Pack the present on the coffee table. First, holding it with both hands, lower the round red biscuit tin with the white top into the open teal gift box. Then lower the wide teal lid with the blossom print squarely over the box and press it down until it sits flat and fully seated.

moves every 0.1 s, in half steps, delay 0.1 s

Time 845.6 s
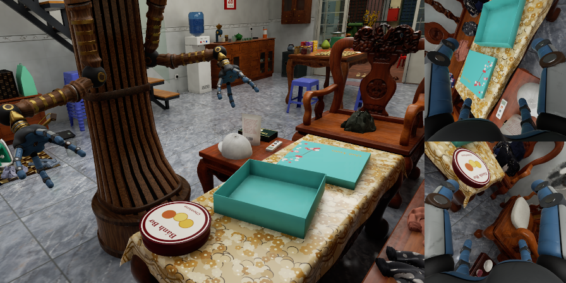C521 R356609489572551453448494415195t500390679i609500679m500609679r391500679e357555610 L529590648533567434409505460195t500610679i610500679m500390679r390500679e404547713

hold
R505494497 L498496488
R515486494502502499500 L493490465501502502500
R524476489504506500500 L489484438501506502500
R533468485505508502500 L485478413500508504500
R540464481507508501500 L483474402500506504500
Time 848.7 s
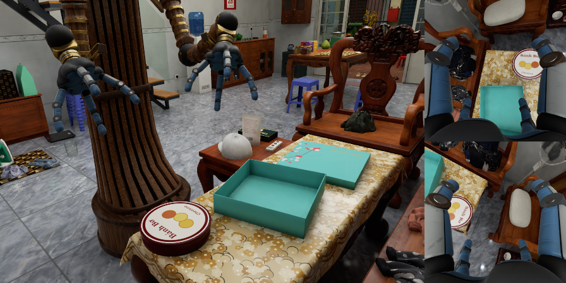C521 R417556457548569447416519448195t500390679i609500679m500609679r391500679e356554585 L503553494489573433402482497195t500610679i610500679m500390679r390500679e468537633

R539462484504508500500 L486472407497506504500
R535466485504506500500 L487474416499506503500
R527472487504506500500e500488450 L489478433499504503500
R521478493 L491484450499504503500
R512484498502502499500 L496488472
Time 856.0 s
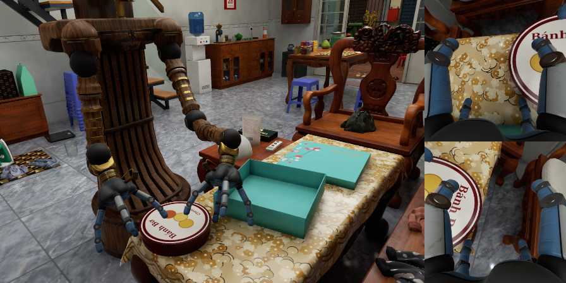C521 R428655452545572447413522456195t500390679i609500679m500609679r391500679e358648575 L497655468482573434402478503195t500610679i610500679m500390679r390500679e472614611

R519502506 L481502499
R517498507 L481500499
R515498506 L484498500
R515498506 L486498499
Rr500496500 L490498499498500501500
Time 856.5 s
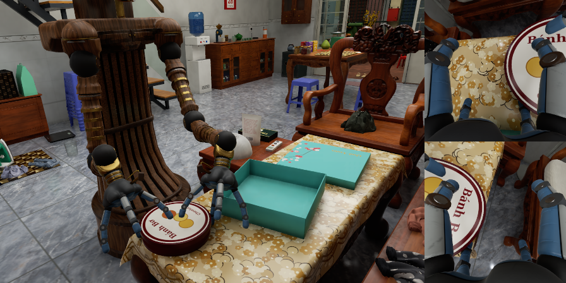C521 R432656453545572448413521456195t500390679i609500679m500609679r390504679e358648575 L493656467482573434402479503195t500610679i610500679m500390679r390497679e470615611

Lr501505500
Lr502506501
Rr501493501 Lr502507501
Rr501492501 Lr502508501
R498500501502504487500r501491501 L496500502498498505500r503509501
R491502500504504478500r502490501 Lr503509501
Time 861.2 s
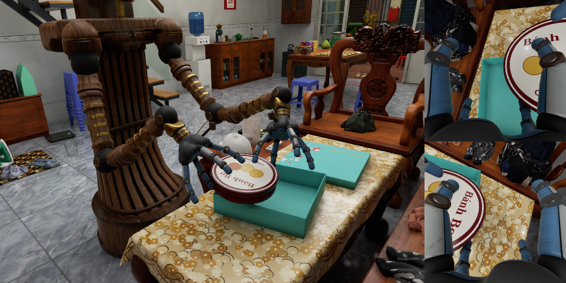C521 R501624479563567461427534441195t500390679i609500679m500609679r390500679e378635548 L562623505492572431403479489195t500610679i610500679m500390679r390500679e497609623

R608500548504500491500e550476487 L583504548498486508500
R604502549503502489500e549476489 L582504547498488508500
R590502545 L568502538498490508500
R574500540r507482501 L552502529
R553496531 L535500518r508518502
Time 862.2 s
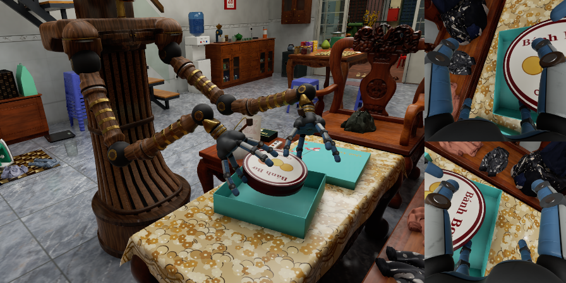C521 R532626493565567464430535438195t500390679i609500679m500609679r390500679e396626543 L591626521495572431403479485195t500610679i610500679m500390679r390500679e512599629

Rr507482501
hold
R506504506 L487504493
R503516505 L485518492
R503532505 L484534491
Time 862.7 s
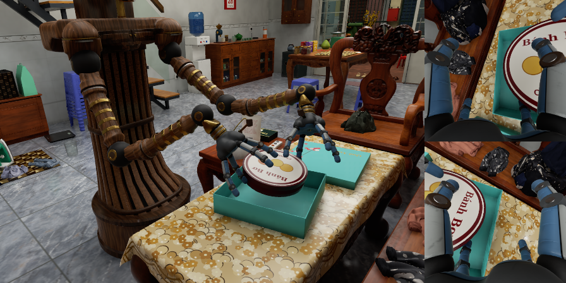C521 R531628493565567464430535438195t500390679i609500679m500609679r390500679e396626544 L591627521495572431403479485195t500610679i610500679m500390679r390500679e512599629

R503546505 L486548491r509518501
R506554506e486518521 L487558493
R506560506 L488562495
R506558506 L486560496
R507554508 L485556494r507518500
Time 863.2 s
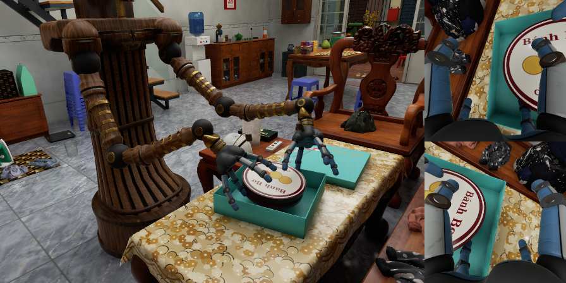C521 R531643492565567464430535438195t500390679i609500679m500609679r390500679e392630548 L590642521495572431403479485195t500610679i610500679m500390679r392500679e510602630

R507546508 L487550493r506518500
R507538508 L488540495
R507528508 L488530495r507518501
R507516508 L488522495
R505510504 L491514496
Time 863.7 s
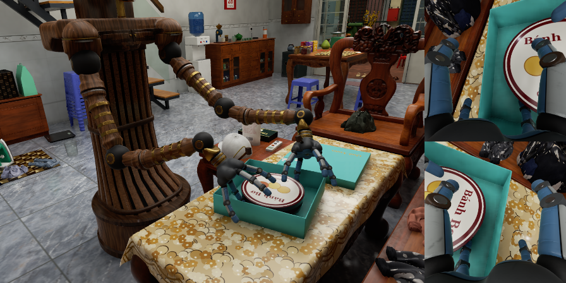C521 R531654493565567464430535438195t500390679i609500679m500609679r390500679e390633552 L590653521495572431403479485195t500610679i610500679m500390679r391500678e509604630

R499504503 L495510498r507518502
R499502503 L497504499
R502500504r505485500
Rr504486500 Lr506515501
Rr503487500 Lr505514501
Rr503488500
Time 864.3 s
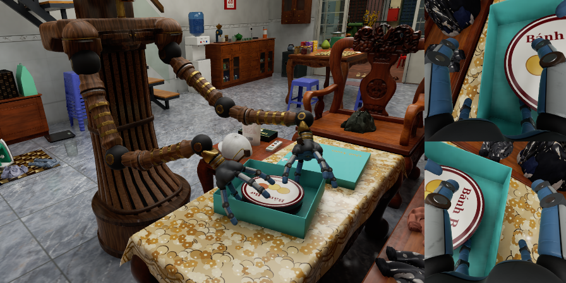C521 R530656492565567464430536438195t500390679i609500679m500609679r392497679e389634553 L591655521495572431404478485195t500610679i610500679m500390679r392503680e509603630

R501498502 L495500498r505513501
R493498499r502489500 L501500502r504512500
R486498496r502490500e489504501 L507498505
R485494494r501491500 L510496506
R485492494r501493500 L510494506r501508500
R488494495r500497500 L507494505r500504500
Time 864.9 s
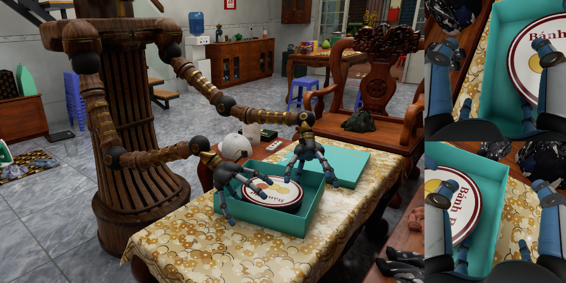C521 R528656491566566464430537439195t500390679i609500679m500609679r392489679e386635553 L593655522494572431404477484195t500610679i610500679m500390679r394511680e511601630

R492490498r500501500 L505486504r499501499
R496476500r498509500 L502472504r498498499
R497452499500500500500r498511500 L499450503r497492499
R500426500r498511500 L498424501r497494500
R498408501 L498404501r499490500
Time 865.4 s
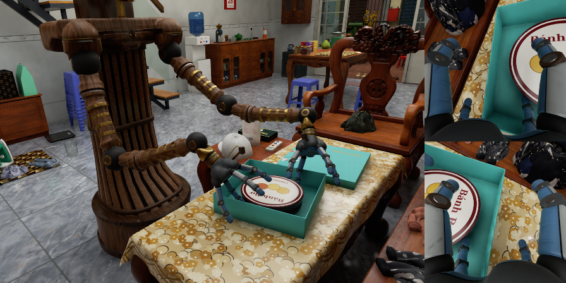C521 R526650490566565463430539440195t500390679i609500679m500609679r392494679e386635553 L595650523494571430405475483195t500610679i610500679m500390679r392510679e512600631

R498400501e523472463 L500396504
R512406514e529468461 L507406521
R528420535502500499500e539468472 L519424549499502498500
R545446558504498498500e543474488 L532454576500504496500
R557474572504496495500e542482502 L538482591501504493500
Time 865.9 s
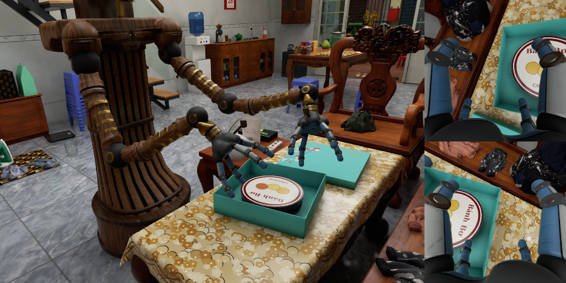C521 R529626494567565464430539441195t500390679i609500679m500609679r390500679e393628545 L597625528495571430404476482195t500610679i610500679m500390679r391500679e514598631

R562494578504496495500e540488510 L539500597499506489500
R562500578506496494500e537488514 L539504597500508487500
R561502579508494493500e536488517 L539504597500506487500
R561500579507494492500e536488517 L539502597500506487500
R561500579507494492500e536488517 L539504597501506486500
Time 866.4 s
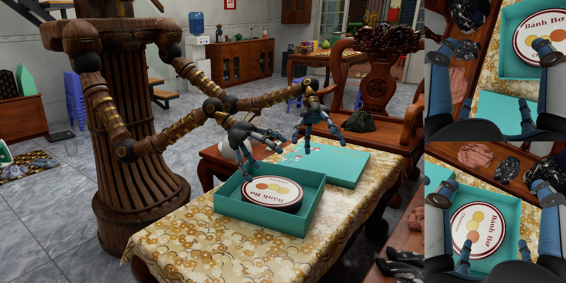C521 R546623515571564470434545441195t500390679i609500679m500609679r390500679e404625548 L608623554500571430402487487195t500610679i610500679m500390679r391500679e517604644

R561500579508494493500e539486518 L538502595501506486500
R561500579508494493500e539484518 L538502595501508486500
R561500579507494492500e538484520 L538502595501506486500
R560500577507494492500e538482520 L538502595500506487500
R560502577508494493500e539482522 L538502595500506487500
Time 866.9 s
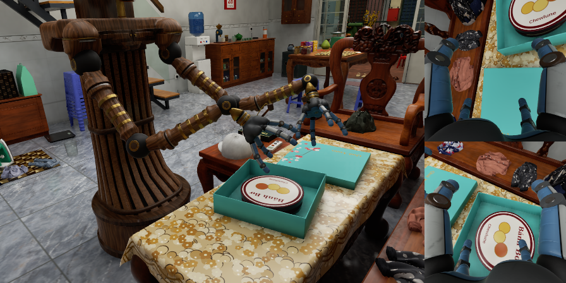C521 R564624537576562478440553441195t500390679i609500679m500609679r390500679e415621553 L620625581505571430400501494195t500610679i610500679m500390679r391500679e520607657

R561500579510494493500e542478523 L539500597501506486500
R561502579509494491500e541478526 L538502595501506486500
R560500577507494492500e542476527 L538502595501506486500
R558500578508494493500e543474529 L538502595501506486500
R560498577507494492500e546476543 L538500595501506486500
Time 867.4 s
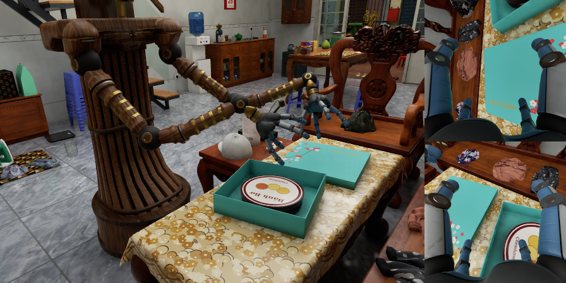C521 R582625560580558487446561443195t500390679i609500679m500609679r390500679e426615560 L631626607511570429401515500195t500610679i610500679m500390679r391500679e524606669

R560500577507494492500e546476555 L538500595500506487500
R559510575507494492500e542478561 L537510594500506487500
R555526572507494492500e538480561 L534526588501504486500
R543546559507494492500e527486547 L527544572501504486500
R526560536507494492500 L518560545501504486500
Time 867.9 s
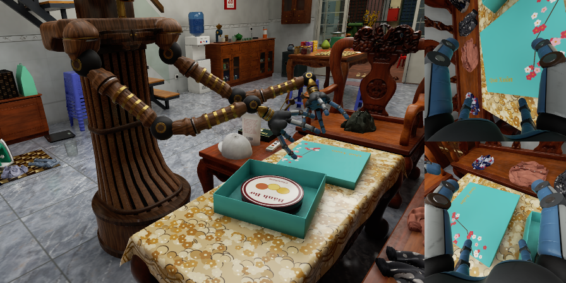C521 R599628581584554495453569444195t500390679i609500679m500609679r390500679e438609575 L642630634515568428404528506195t500610679i610500679m500390679r391500679e529602682

R510564515506496494500 L508562523501504488500
R502554504504498495500 L499552507501502493500
R497534499503498496500 L497532504502500495500
R495514498
hold
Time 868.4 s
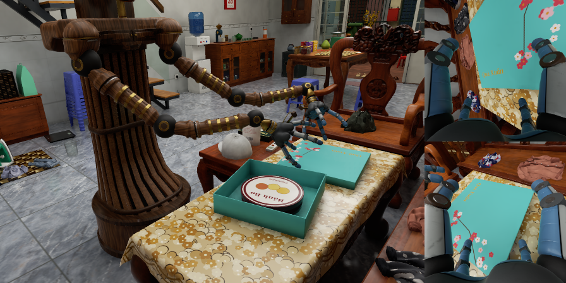C521 R604643587586550501458573446195t500390679i609500679m500609679r390500679e438609579 L645645640519567428407537510195t500610679i610500679m500390679r391500679e528604686

L497496499
hold
L497498499
hold
R496496497 L495496498
L494494497
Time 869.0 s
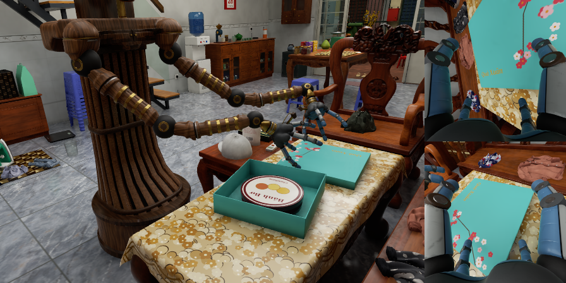C521 R604643586586550501458573446195t500390679i609500679m500609679r390500679e438609579 L645645640519567428408537510195t500610679i610500679m500390679r391500679e527604686

hold
hold
hold
R498512501 L497512499
R499526503 L497526499
R500532504 L496532497
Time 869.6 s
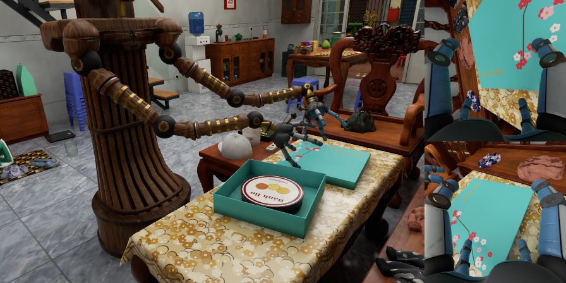C521 R604644586586550501458573446195t500390679i609500679m500609679r390500679e438609579 L645646640519567428408537510195t500610679i610500679m500390679r391500679e527605685

R500528504e509494520 L493528495
R502520508e512492523 L490520490
R505514513 L489512488
R508506514 L486506487
R507502517 L484504484
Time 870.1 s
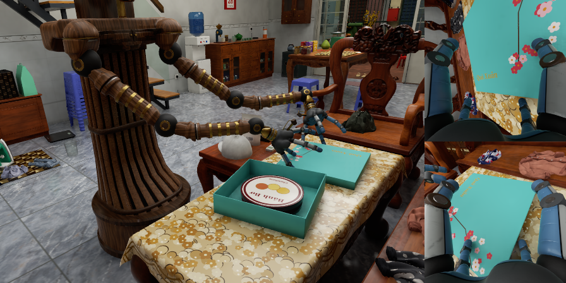C521 R605652588586550501458573446195t500390679i609500679m500609679r390500679e440609583 L644654638519567428408537510195t500610679i610500679m500390679r391500679e525607685

R506498515 L487498484
R508498514 L488496486
R508498514 L489498488
R505496513m496495502 L490498490r506502502
Rm495492504 L493498492r508503504
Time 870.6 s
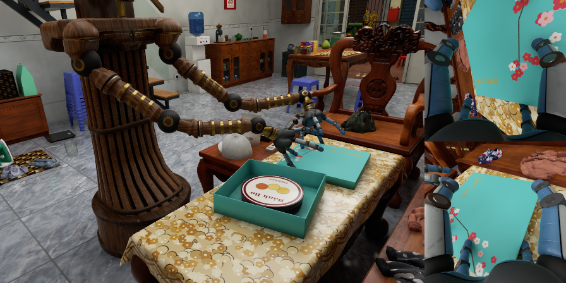C521 R608652591586551500457572446195t500390679i609500679m503616676r390500679e443605586 L641654635520567429408537510195t500610679i610500679m500390679r384498676e522610683

Rm494489505 Lr510504504
Rm493488505 Lr512505505
Rm492486505 Lr513505505
Rm492485505 Lr514506506
R499488507m491484506e505484509 L494488494r515506506e507482505
R499472507m491483506e505468509 L494474494r516506506e507466505
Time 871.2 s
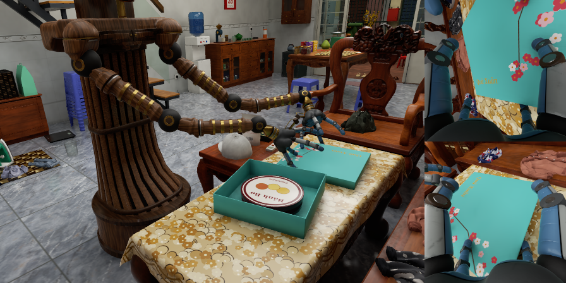C521 R608652592586551500457572445195t500390679i609500679m503616676r390499679e443605587 L641654634520568429408538510195t500610679i610500679m500390679r384498676e522611682

R500454509m492482506e506454506 L494456497r519506507e507452501
R499444507m493480507e506450503 L494444497r520506507e507448501
R499440507m494479507e505450502 L494442494r522506507e509448500
R499448507m494478507r500502500e506450503 L494452494r523506507e508450498
R500452509m495477507e507450505 L493456492r525505507e508450498
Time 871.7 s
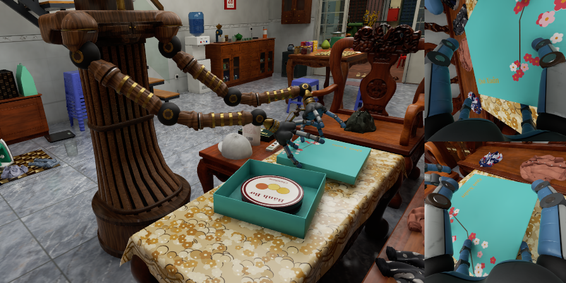C521 R608641592586551500457572445195t500390679i609500679m499616676r390499679e443596587 L641643635520568429408538510195t500610679i610500679m500390679r383500676e522601683

R500454509m495476507e507450505 L493458492r525505507e506450499
R500462509m495475507r500502499e510448506 L493464492r525506507e506450499
R501478511m495474508e510460506 Lr525506507e507464496
Rm494474508 Lr525506507
Rm494473508r499503500 Lr526506508
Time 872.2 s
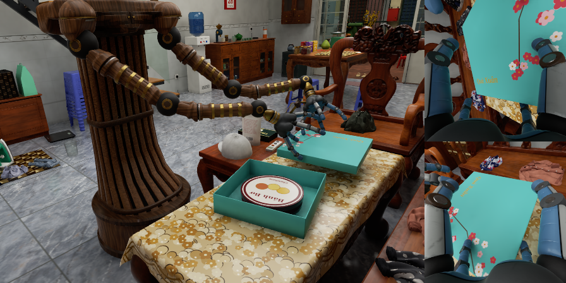C521 R608632591586552500457572445195t500390679i609500679m500614677r391499679e443585587 L641634635520568429408538510195t500610679i610500679m500390679r387500677e522591683

Lr527506508
Rm493472508
Rm493472508 Lr528506508
Rm492471508 Lr528506508
Rm492470508r498503500 L493496490r528506508
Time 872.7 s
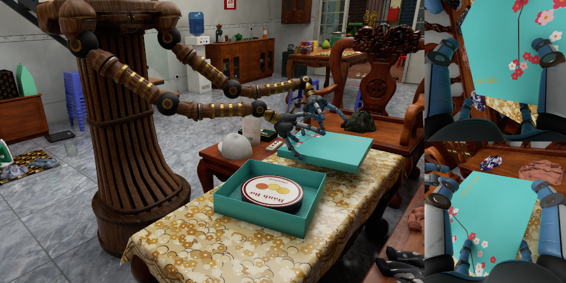C521 R608633591585552499456571445195t500390679i609500679m501613678r391499679e443585587 L641635635520568430408538510195t500610679i610500679m500390679r388500678e522591683

R501486511 L493490490r529506508
R501474511m492470508 L493478490
R500458509505498497500m492470507r498503499 L489462488r529506507
R495442503505496497500m492469507 L482444483
R481440485506496499500m491469507 L466444466
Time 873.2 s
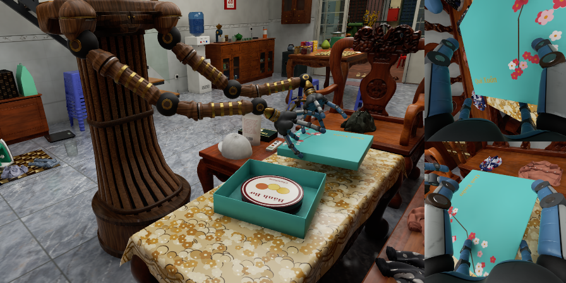C521 R607629591585553499456571445195t500390679i609500679m501612678r390500679e443585586 L641631635521568430408538510195t500610679i610500679m500390679r389500679e522591683

R456460460505494502500r498504499 L441462441494498506500r529507507
R440480444505494502500 L424484423
R436492437505494502500r499503499e455538454 L419494417493498504500
R439496438506492503500m491471507e459528454 L418498419
R439498438505492504500e462524459 L416500420493500504500
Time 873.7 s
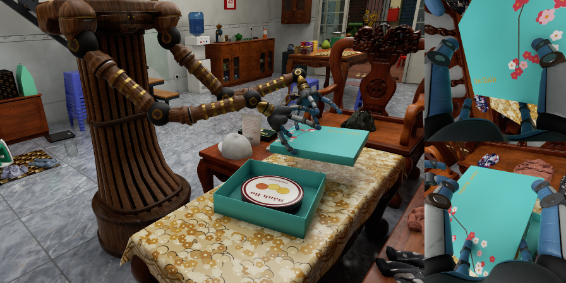C521 R595621576582557502454569444195t500390679i609500679m501610679r390500679e433595576 L627622622522569431408538508195t500610679i610500679m500390679r390499679e511602677

R436500437505494504500e462524464 L418500419493498504500
R436500437506494506500 L417500418r528507506
R436500437506492506500 L417498418494500506500
R436500437506492506500m491473506r500502500 L416498420494498506500
R436500437506494506500 L415500419r526507506
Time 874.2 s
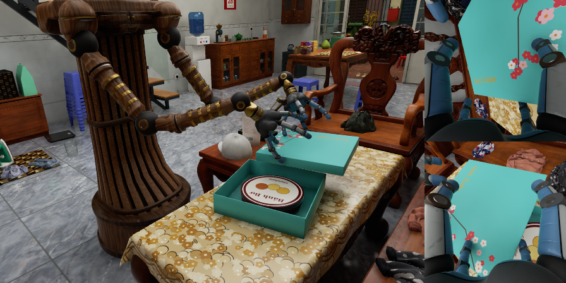C521 R576622556577563506451565442195t500390679i609500679m500608679r390501678e421601566 L607623603524569431407537505195t500610679i610500679m500390679r392500679e495613672

R436500437505494504500m491474506 L417500418495500503500
R436500437506494503500m492474506 L417498418495498503500r525508506
R434500438505494502500e466510471 L416498420r524508506
R432500437505496502500m493475506e464510472 L416500420493500504500
R432500437504496500500r500501501e464512476 L417498418r524507505
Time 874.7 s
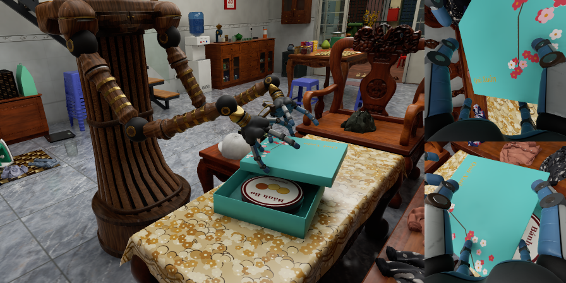C521 R558623536573568510450563440195t500390679i609500679m498608679r390501678e411606559 L586623584525569432407537502195t500610679i610500679m500390679r392501679e481619668

R432498437m494476506r500500501 L418498419494498501500
R430500438 L418498419r523506505
R435500442 L422498424
R441500450m495477506 L431500431
R452506462m495478506r501500500 L442504443r521505505
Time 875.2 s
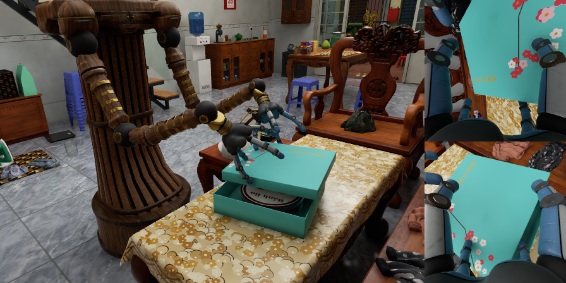C521 R538623516572569511450562440195t500390679i609500679m498607680r390500679e401610554 L566624564527568432407537501195t500610679i610500679m500390679r392501679e471623666

R465514473 L456512456
R479516486m496479506 L468516470
R493516499m496479505r500500499 L481516481r520505505
R499510507m496480505 L490510490
Lr520504506
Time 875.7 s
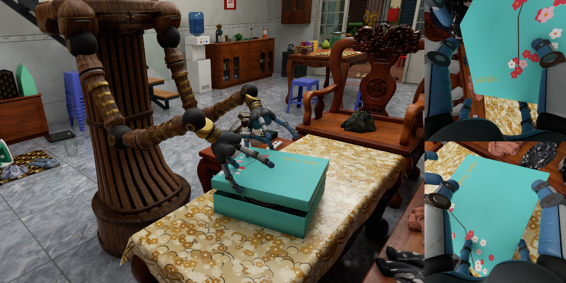C521 R530627507572569511450562440195t500390679i609500679m499608680r391500679e396611553 L557627556526568432407537501195t500609679i610500679m500390679r392501679e467624665

R503498510r499500500
R503498510m495481505 Lr520504506
Rm496481504 Lr520504506
R502502512m496482504 L493504495
R501512518502498499500r499500500 L491514500495500503500r520503505
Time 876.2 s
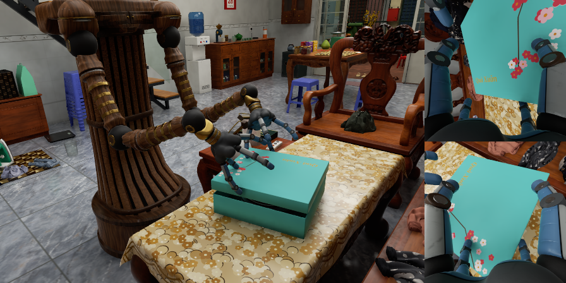C521 R529628507572569511450562440195t500390679i609500679m500607680r391500679e396612553 L557628556526568431407537501195t500609679i610500679m500390679r391501679e466624665

R500518521m495483504 L493520504
R501516515 L494520501494500501500r520503505
R500512509503500496500 L495514498
R499508507m495483505 L496508497t500501500r519504505
R500504504m496484505 L497504495r518504505
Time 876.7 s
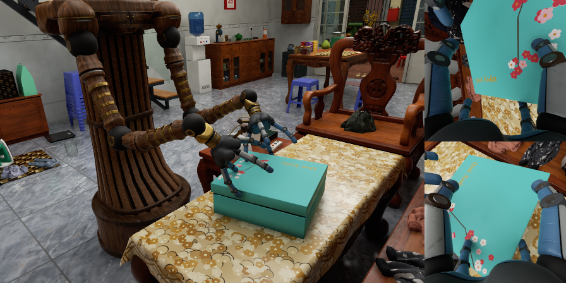C521 R529632508572569511450562439195t500390679i609500679m500608679r390499679e395613555 L556633557526567431407536500195t500609679i610500679m500390679r392500679e463625667

R503502501 L498502492
R504502498m496485504 L499500489
R503502496m496486504 L500500487r516504504
R502502499m497487504 L498500488
R501504502504500498500 L497500490500500500500t500500499r515503504
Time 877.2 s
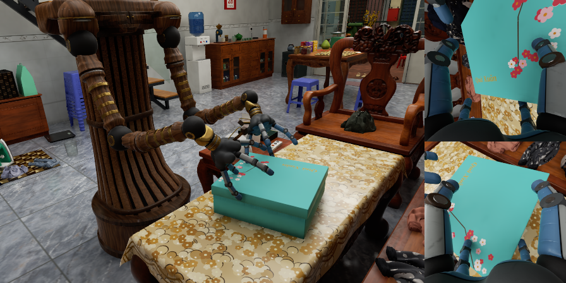C521 R529633506572569511450562439195t500390679i609500679m499607680r390499679e395613555 L557634556526567430407536500195t500610679i610500679m500390679r392501680e464625667

R500504504505500497500m497488504 L495502491
R501506506m497489503r500501500 L494502494
R500506509504500500500m497489503 L493502495498502501500r514503504
hold
Rm497489503 Lt500500501r513503504
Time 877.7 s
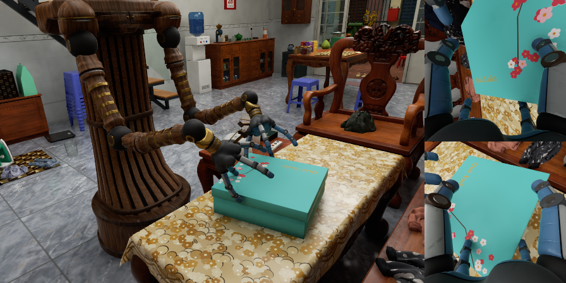C521 R529635506572568513450563441195t500390679i609500679m500608680r390500679e395613554 L557636555526568432407536501195t500610678i610500679m500390679r392500679e464625667

hold
Rm497489503
R499500507 L495500496r513503504
R499508507m497489503 L496508497
R499516507 L496514497r513503504
R501518506m497490503 L498518496
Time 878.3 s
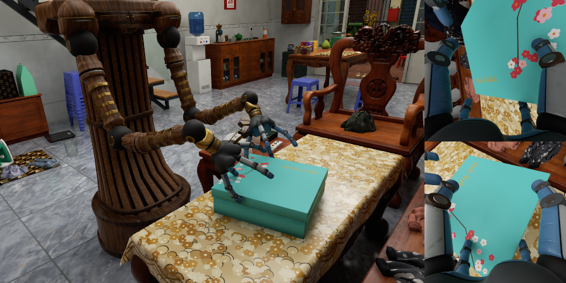C521 R529636507572568513450563441195t500390679i609500679m500609679r390500679e395613555 L556637555525568432407536501195t500610679i610500679m500390679r391500679e464625667

R500518504 L498518496r512503504
R500516504 L499516498
R497512504 L498512501
R496506502 L498506501r512502503
R496502497 L500500504r511502503
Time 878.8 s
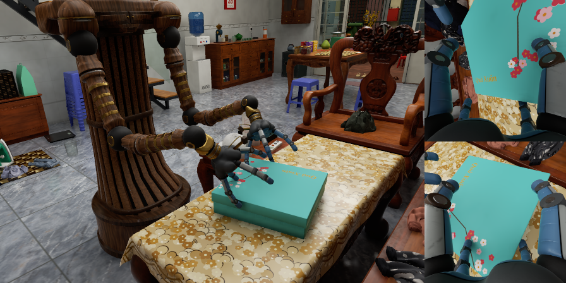C521 R529641506572568513450563441195t500390679i609500679m500609679r390500679e394613556 L557642556525568431407536501195t500610679i610500679m500390679r392501680e463626668

R493496490m497492503 L507496512r510502503
R488490486 L510492518r508502502
R487488484m498496502 L510488518r504501501
R493482483502502499500m500502500e500492484 L512482514498496501500r497499499
R506472485504508500500m502507498e507490483 L517472507497490504500r491498497
